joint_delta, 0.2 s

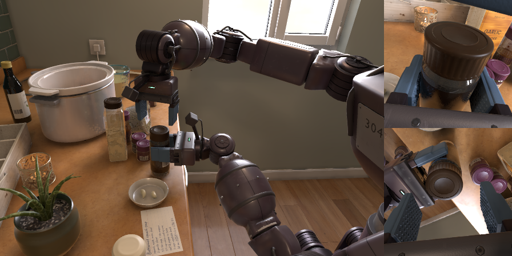R joints 101 60 -66 92 -84 97 166, 691 -181 180, 0 0 -100, 93 -37 0, 74. L joints 62 -1 -47 87 137 66 65, 692 -179 86, 99 -15 -4, -15 -99 0, 56. Torso joints 176. Camera 673 437 484, -10 -87 -48, -99 10 4

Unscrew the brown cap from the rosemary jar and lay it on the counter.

L500500500500500500500487
